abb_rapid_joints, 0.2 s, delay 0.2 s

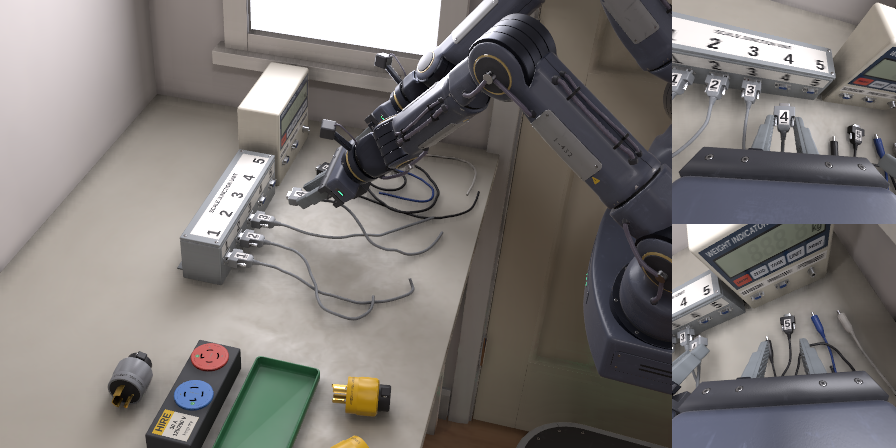R joints -16 50 -18 97 65 -5 128, 631 -164 88, 62 4 -78, -17 -97 -18, 44. L joints -25 64 -10 83 70 -19 126, 670 5 75, 71 -7 -70, 5 -99 14, 28. Torso joints 534. Camera 185 1308 1058, 25 -76 -60, -94 -33 3
T_ROB_R: MoveAbsJ [-15.6,49.5,-18.1,96.8,65.4,-5.5,128.1], vmax, fine, tool0;
T_ROB_R: g_MoveTo 43.8;
T_ROB_L: MoveAbsJ [-25.1,64.2,-9.7,83.2,70.2,-19.2,125.9], vmax, fine, tool0;
T_ROB_L: g_MoveTo 28.3;
Set_torso [533.5];

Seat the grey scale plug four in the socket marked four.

T_ROB_R: MoveAbsJ [-4.3,52.3,-5.3,96.2,45.4,-23.6,132.2], vmax, fine, tool0;
T_ROB_L: MoveAbsJ [-26.7,71.4,-12.4,74.6,76.3,-23.9,117.0], vmax, fine, tool0;
T_ROB_L: g_MoveTo 16.8;
